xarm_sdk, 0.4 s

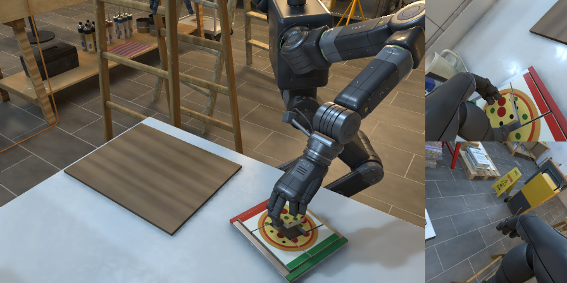R 429 64 321, 0 0 -100, 100 0 0, 96, tips 15 -12 123, 21 106 124, 4 106 125, -13 107 122, -28 104 102. L 135 692 65, 0 -1 -100, -74 -68 0, 40, tips 14 -20 124, 23 -75 125, 6 -75 125, -10 -43 55, -22 -42 51. Base. Camera 287 1264 654, 1 -82 -57, -100 -1 0
right.set_servo_cartesian([429.1, 64.1, 321.1, -179.9, 0.2, 90.1])
right.set_gripper_position(850)
right.move_thumb(14.9, -12.0, 123.1)
right.move_index(21.1, 105.6, 124.2)
right.move_middle(3.9, 106.3, 125.3)
right.move_ring(-12.5, 106.7, 121.6)
right.move_little(-28.2, 104.3, 102.2)
left.set_servo_cartesian([135.3, 691.9, 64.7, 179.9, -0.5, -47.5])
left.set_gripper_position(357)
left.move_thumb(14.1, -19.5, 124.0)
left.move_index(23.3, -74.7, 125.4)
left.move_middle(6.0, -74.9, 124.9)
left.move_ring(-10.3, -43.2, 55.5)
left.move_little(-21.9, -41.8, 50.7)
base.move(0.0, 0.0, 0.0)

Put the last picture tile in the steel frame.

right.set_servo_cartesian([430.1, 63.1, 320.8, -179.8, 0.2, 90.0])
left.set_servo_cartesian([127.5, 699.4, 45.2, 179.8, 0.1, -48.3])
left.set_gripper_position(223)
left.move_thumb(15.0, -35.6, 120.9)
left.move_index(22.5, -66.7, 124.1)
left.move_middle(6.3, -66.0, 122.7)
left.move_ring(-10.6, -43.5, 55.3)
left.move_little(-21.5, -41.8, 50.7)
